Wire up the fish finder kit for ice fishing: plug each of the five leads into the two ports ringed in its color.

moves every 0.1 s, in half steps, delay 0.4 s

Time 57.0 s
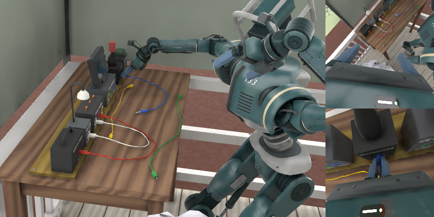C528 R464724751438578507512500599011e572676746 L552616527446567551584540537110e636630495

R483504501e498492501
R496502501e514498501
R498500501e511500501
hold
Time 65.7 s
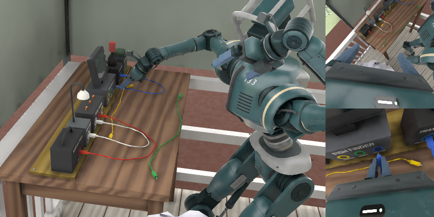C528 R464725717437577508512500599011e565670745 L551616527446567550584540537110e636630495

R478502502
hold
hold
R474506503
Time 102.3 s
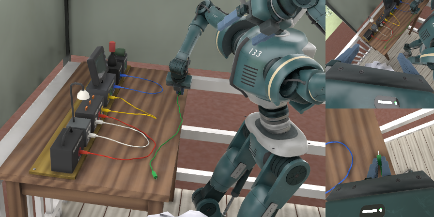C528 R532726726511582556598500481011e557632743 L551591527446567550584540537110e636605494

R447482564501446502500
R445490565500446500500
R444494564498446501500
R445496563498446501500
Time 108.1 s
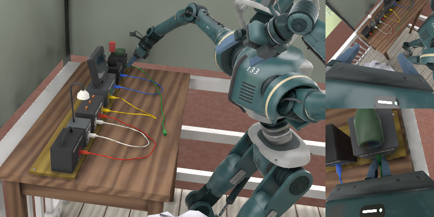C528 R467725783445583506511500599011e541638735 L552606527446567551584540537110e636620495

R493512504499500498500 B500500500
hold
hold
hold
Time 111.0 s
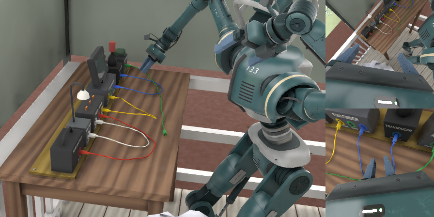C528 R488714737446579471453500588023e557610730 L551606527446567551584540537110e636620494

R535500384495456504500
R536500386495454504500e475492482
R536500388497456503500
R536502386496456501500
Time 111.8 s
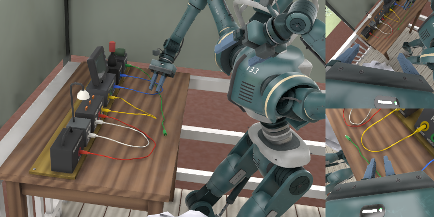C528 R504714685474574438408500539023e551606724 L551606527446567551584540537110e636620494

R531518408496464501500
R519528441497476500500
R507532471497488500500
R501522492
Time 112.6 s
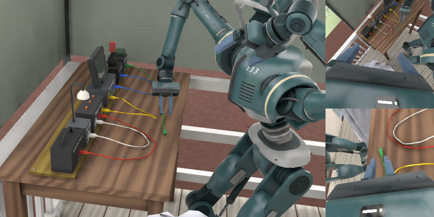C528 R515721649507571430400500490023e531615716 L551606527446567551584540537110e636620494

hold
R501506486503498500500
R502514470507496502500
R500526456511492501500
R500536449511492501500
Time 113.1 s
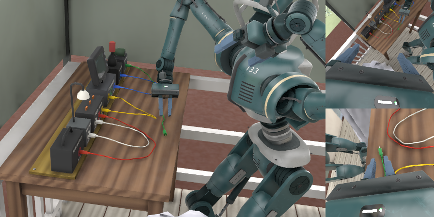C528 R515721649507570429400500491023e531615716 L551606527446567551584540537110e636620494

R501542460508494501500
R501542479
R498534491
R499524498500500500500
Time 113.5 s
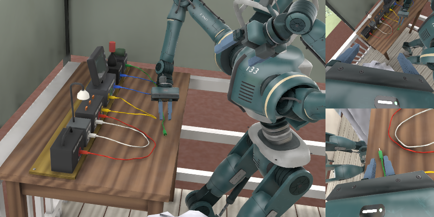C528 R515726642509575434401500486023e523618709 L551606527446567551584540537110e636620494

R500512500
hold
hold
hold
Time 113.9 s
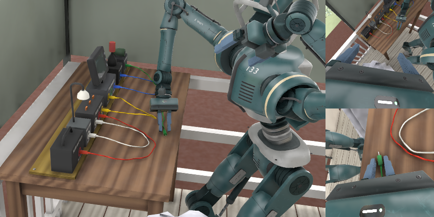C528 R515734637510576436401500484023e518626708 L551606527446567551584540537110e636620494

R500502500501500502477
R500500500
hold
R499500498
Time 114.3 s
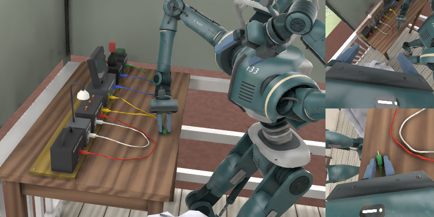C528 R515734637510576436401500484023e518626708 L551606527446567551584540537110e636620494

hold
hold
hold
hold
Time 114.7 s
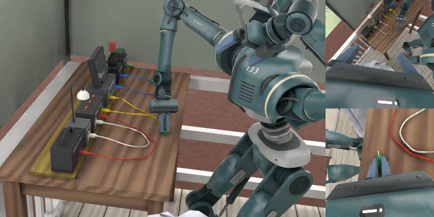C528 R515734637510577437401500484011e518626708 L551606527446567551584540537110e636620494

R501478502
R497456505500504500500
R486436521500520500500
R474430541499536498500
R463442556499548498500
R458460563500554500500
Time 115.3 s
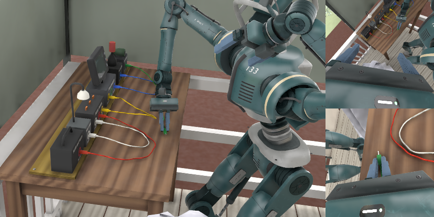C528 R515729638509577436401499486011e520621708 L551606527446567551584540537110e636620494

R458474565500556500500
R456484567499556498500
R455490568500556500500
R455496568500556500500
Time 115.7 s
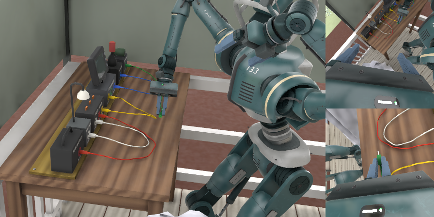C528 R508717649487576437402500519011e537610717 L551606527446567551584540537110e636620494

R457500568500556500500e563554562
R457500568502556499500e557560554
R457500568502556499500e549560545
R459502570500556500500e537554532
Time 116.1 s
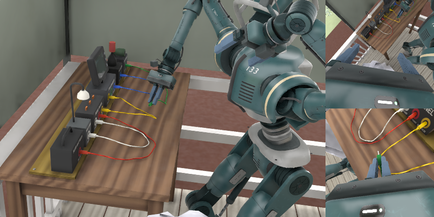C528 R498714664462576447419500559011e551615731 L551606527446567551584540537110e636620494

R457502571501556502500e523544522
R457502571500556500500e510538515
R459504570500558500500e499536511
R456508569500556500500
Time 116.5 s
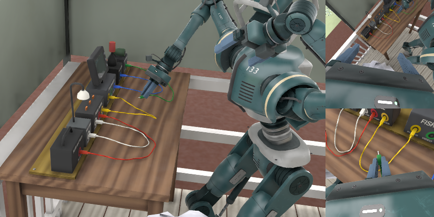C528 R489714680444577468451501587011e562627740 L551606527446567551584540537110e636620494

R444522564500550500500
R438538553501540502500
R447542533503524500500
R460536514
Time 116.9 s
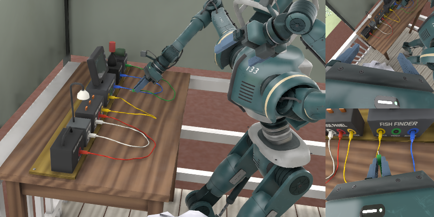C528 R479715695436577494492501600011e562636743 L551606527446567551584540537110e636620494

R478520502500500500500
R494506499
hold
hold
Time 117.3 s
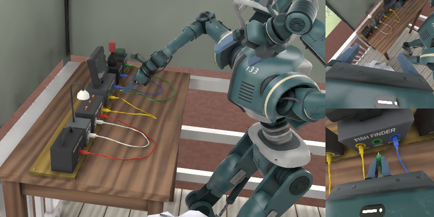C528 R468724703436577508512500599011e556652743 L551606527446567551584540537110e636620494

R490500500
R478500502
R474500503
R474500503
R476500502
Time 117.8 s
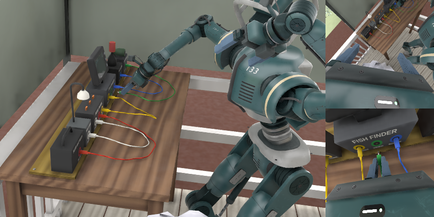C528 R467724703436577507511500599011e555653743 L551606527446567551584540537110e636620494

R480500501
R488500502
hold
hold
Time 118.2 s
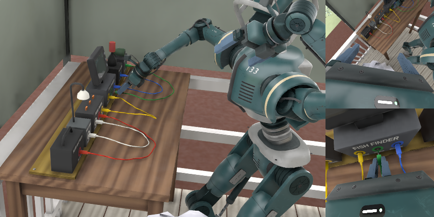C528 R461724704436577507511500599011e553659742 L551606527446567551584540537110e636620494

R487500500
R476502502
R471502503
R468504502
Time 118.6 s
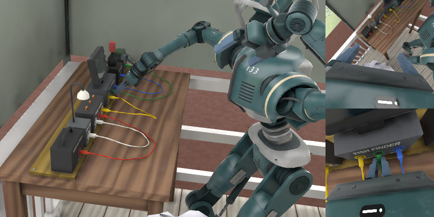C528 R460725704437577507511500599011e553660742 L551606527446567551584540537110e636620494

R467506504
R470504504
R483502504
R494500502
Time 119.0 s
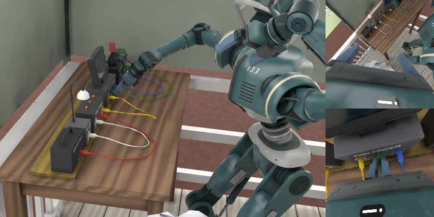C528 R458725704438578508512500599011e551663741 L552606527446567551584540537110e636620494

R496500501
R494500499
hold
hold
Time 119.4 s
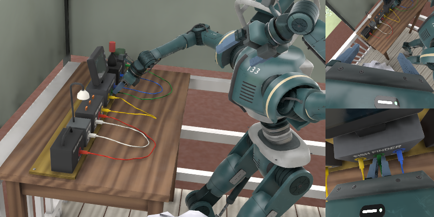C528 R458725704438578507512500599011e552661742 L551606527446567551584540537110e636620494

R497500500500500503513
R499500498
hold
hold
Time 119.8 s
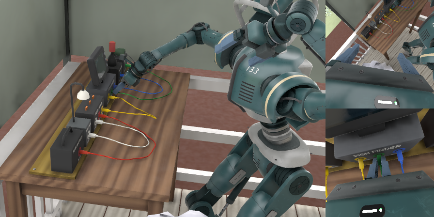C528 R458725704437577507512500599011e552661742 L551606527446567551584540537110e636620494

hold
hold
hold
R510482500500500500526
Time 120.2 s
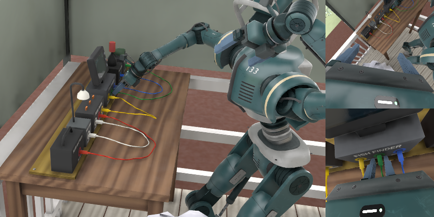C528 R458725704436577507512500599024e552661742 L551606527446567551584540537110e636620494

R520462499
R534438501500498500500
R545420505500494500500
R556412511500488500500
R562414519500482500500
R567414525500478500500
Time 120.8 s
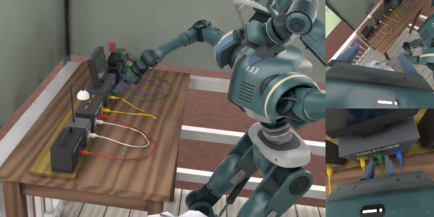C528 R461719704436577507511500599037e555653743 L551606527446567551584540537110e636620494

R568414527499476498500e598376456
R564416528500478500500e605426464
R560418526500478500500e610484486
R559422524500478500500e607524498
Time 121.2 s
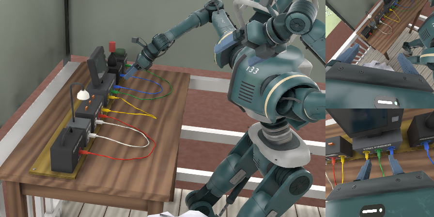C528 R474700707435576501501500600050e571624740 L551606527446567551584540537110e636620494

R557426523500478500500
R548440518499480498500
R536458512499486498500
R518478506500492500500
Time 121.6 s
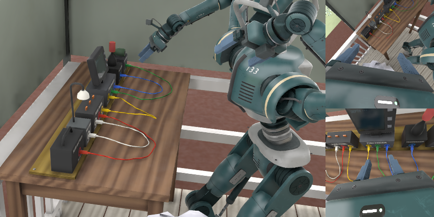C528 R488681713436576490484500599050e595616735 L551606527446567551584540537110e636620494

R505492503
hold
hold
hold
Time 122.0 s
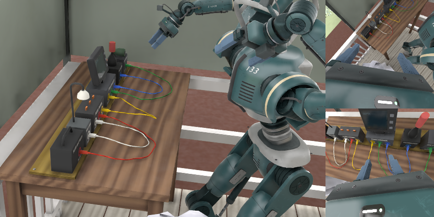C528 R497669716438576482473500596050e606623735 L551606527446567551584540537110e636620494

hold
hold
hold
hold
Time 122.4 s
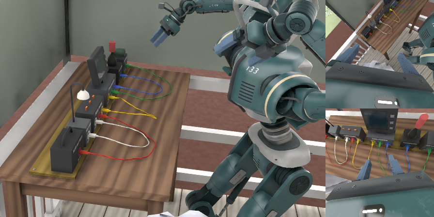C528 R497669716438576482472500596050e606623735 L551606527446567551584540537110e636620494

hold
hold
hold
hold
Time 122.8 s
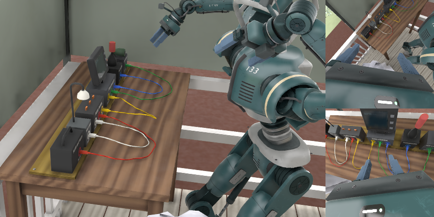C528 R497669716438576482472500596050e606623735 L551606527446567551584540537110e636620494

hold
hold
hold
hold
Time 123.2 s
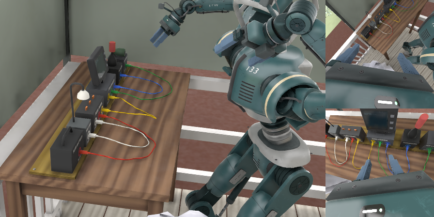C528 R497669716438576482472500596050e606623735 L551606527446567551584540537110e636620494

done
